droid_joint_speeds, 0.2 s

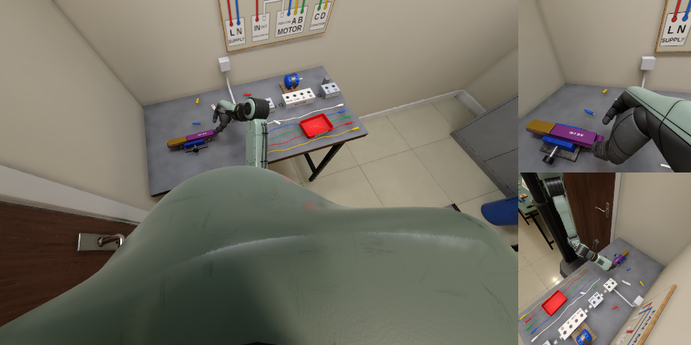R joints 16 14 113 39 -93 12, 615 33 892, -1 61 -79, 100 -1 -2, 24, tips 20 26 149, 20 86 150, 8 53 90, -13 48 80. Torso joints 557. Base. Camera 86 -16 1512, 38 -11 -92, -27 -96 0

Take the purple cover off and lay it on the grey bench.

[-0.19, -0.15, -0.03, -0.11, 0.23, 0.01, 0.80, 0.000, 0.000, 0.000, 0.000, 0.000, 0.000, 0.000, 0.000, 0.000, 0.000, 0.000, 0.000, 0.000, 0.000, 0.000, 0.00]
